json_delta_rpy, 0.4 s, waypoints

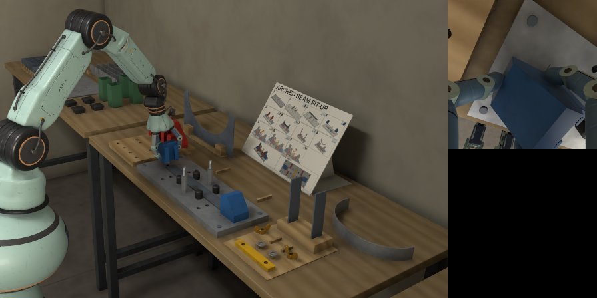R 509 157 931, 16 -6 -99, 0 -100 6, 53, tips 0 -31 144, 32 17 146, -33 17 146. Base. Camera -334 -1382 1706, 53 75 -40, 82 -57 4

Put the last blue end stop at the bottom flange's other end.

{"arm": {"position": {"x": -0.7, "y": 1.0, "z": -2.9}, "rotation": {"roll": -0.9, "pitch": 1.9, "yaw": -0.8}, "grip": 0.27, "thumb": {"thumb_x": 0.0, "thumb_y": 23.0, "thumb_z": -9.0}, "index": {"index_x": -44.0, "index_y": -17.0, "index_z": -25.0}, "middle": {"middle_x": 44.8, "middle_y": -17.2, "middle_z": -26.0}}}
